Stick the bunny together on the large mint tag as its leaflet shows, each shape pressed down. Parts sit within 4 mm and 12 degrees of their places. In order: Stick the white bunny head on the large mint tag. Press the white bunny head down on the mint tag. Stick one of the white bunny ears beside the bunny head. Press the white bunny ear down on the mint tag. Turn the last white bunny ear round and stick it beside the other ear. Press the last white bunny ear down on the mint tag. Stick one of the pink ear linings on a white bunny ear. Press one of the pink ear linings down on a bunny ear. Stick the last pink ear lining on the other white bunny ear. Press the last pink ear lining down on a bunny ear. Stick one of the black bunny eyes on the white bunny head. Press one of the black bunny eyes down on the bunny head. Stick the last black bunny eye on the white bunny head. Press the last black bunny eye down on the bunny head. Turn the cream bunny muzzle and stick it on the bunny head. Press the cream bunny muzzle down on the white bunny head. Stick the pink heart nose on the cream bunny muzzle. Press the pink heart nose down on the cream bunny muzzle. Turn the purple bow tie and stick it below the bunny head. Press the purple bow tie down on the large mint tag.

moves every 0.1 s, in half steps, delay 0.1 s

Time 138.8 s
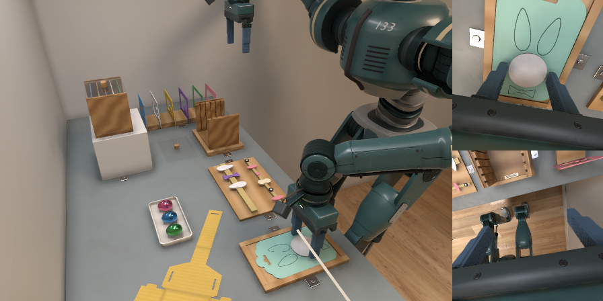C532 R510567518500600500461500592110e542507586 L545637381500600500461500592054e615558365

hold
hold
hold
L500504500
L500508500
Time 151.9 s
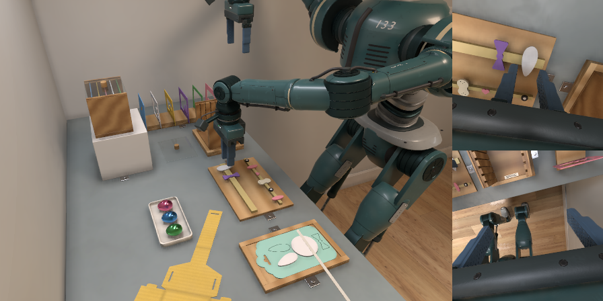C532 R510567518500600500461499592110e542506586 L503632454499600500461499592030e562561410

L501522497
L499516498
L500512500
L500508500
L500506500
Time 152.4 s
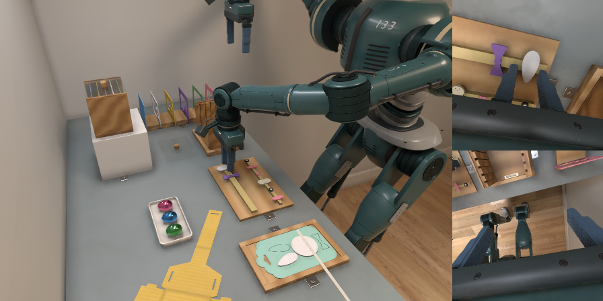C532 R510567518500600500461500592110e542506586 L503637454499600500461499592030e562563410

hold
hold
hold
L500500500500500500487
hold
hold
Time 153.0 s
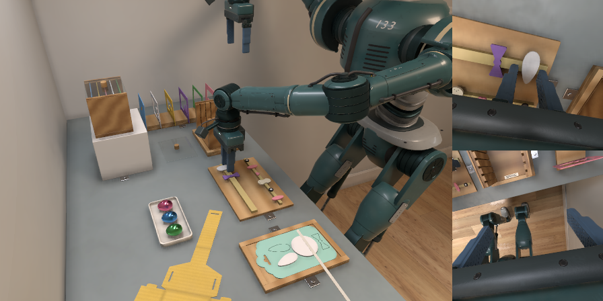C532 R510567518500600500461500592110e542506586 L503637454499600500461499592024e562564411

hold
L501490497499496498500
L501474497500492500500
L506464487500474500500
L515466464500450500500
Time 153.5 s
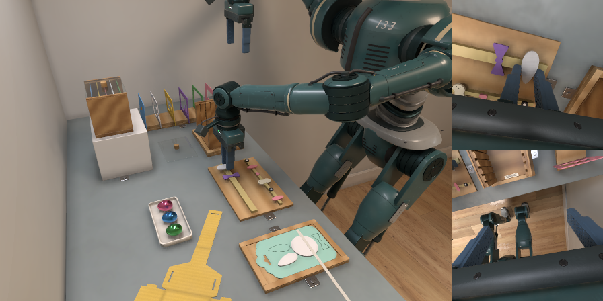C532 R510567518500600500461500592110e542506586 L503635454499600500459500591021e562563410

L520476445500434500500
L522490437502426499500
L522498434502424499500
L524500433500426500500
L524500433500426500500
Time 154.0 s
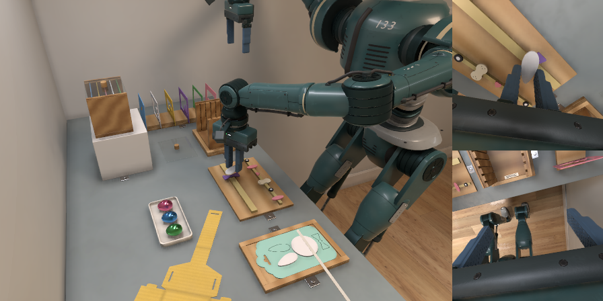C532 R510567518500600500461500592110e542506586 L507630442500600500419499559021e569559398

L524500433500426500500
L524500433500426500500
L524500433500426500500
L524500433502426499500
L524502433502426499500e537492465
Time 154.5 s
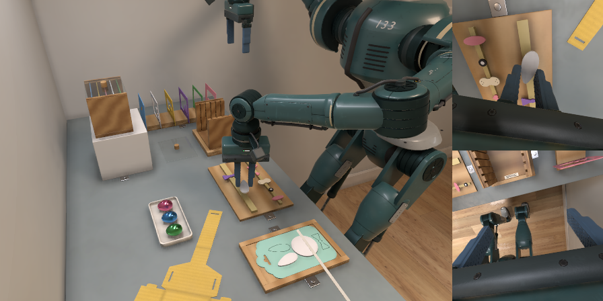C532 R510567518500600500461500592110e542506586 L514630424499600500400499495021e579559386

L524502433500426500500
L522500434500426500500
L524498433500426500500
L524500433500424500500
L524500433500426500500
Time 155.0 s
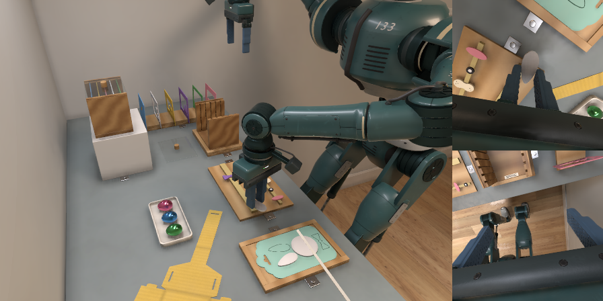C532 R510566518500600500461500592110e542507586 L520630404500600500431500428021e589557377

L523502431500426500500
L524504433500426500500
L522510434500426500500
L520518442500432500500
L518528453500444500500
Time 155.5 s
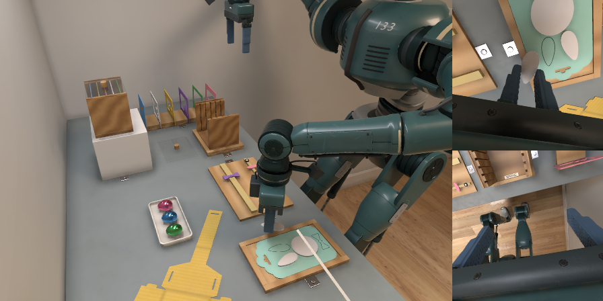C532 R510567518500600500461500592110e542507586 L527631386500600500492500400021e599558371

L511526469500464500500
L503512486500484500500
hold
hold
L501500502
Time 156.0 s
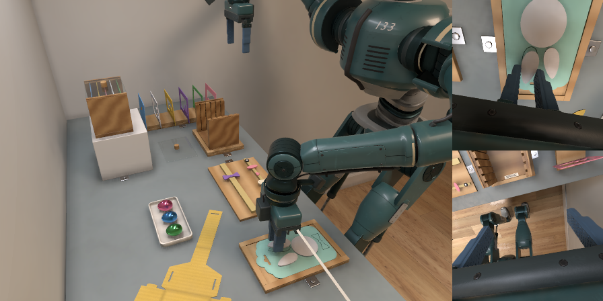C532 R510567518500600500461500592110e542507586 L529635379500600500521500402021e601560370

L501504502
L502512503
L502516503
L501514502
L500510500
